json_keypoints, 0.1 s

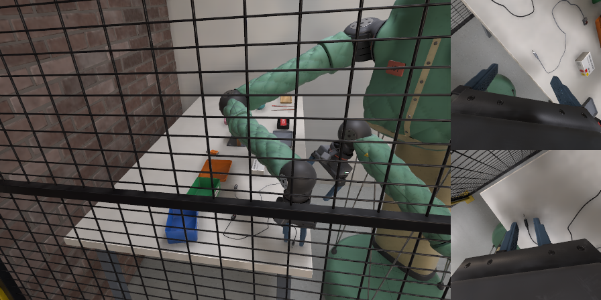R 642 87 18, 0 0 -100, 62 -79 0, 32. L 464 -28 74, 30 -31 -90, -5 -95 31, 110. Camera 1039 544 621, -37 -81 -47, -89 44 -7
{"right": {"points": [642.2, 87.3, 137.6, 625.7, 107.3, 17.5, 657.9, 66.3, 17.6]}, "left": {"points": [427.9, 9.1, 181.8, 461.0, -89.9, 93.8, 467.7, 33.6, 53.6]}}

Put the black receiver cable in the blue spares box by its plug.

{"right": {"points": [641.9, 86.9, 131.0, 625.5, 106.9, 11.0, 657.7, 65.9, 11.1]}, "left": {"points": [428.0, 9.0, 181.8, 461.0, -89.9, 93.7, 467.8, 33.6, 53.6]}}
